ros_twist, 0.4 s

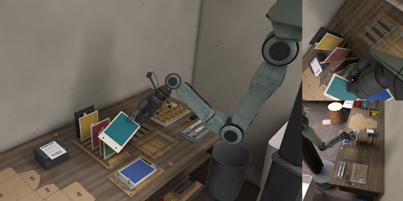R 476 386 223, -13 93 -33, 54 -22 -81, 0, tips 19 46 149, 31 64 151, 8 66 150, -13 51 67. Base. Camera -426 928 899, 71 -51 -48, -57 -82 3

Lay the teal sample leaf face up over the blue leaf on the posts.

twist: {linear: {x: -0.110, y: -0.062, z: -0.146}, angular: {x: 0.22, y: 0.57, z: -0.26}}
gripper: {position: 0.000}
thumb: {thumb_x: 0.000, thumb_y: 0.000, thumb_z: 0.000}
index: {index_x: 0.000, index_y: 0.000, index_z: 0.000}
middle: {middle_x: 0.000, middle_y: 0.000, middle_z: 0.000}
ring: {ring_x: 0.000, ring_y: 0.002, ring_z: 0.000}
cmd_vel: {linear: {x: 0.000, y: 0.000}, angular: {z: 0.000}}
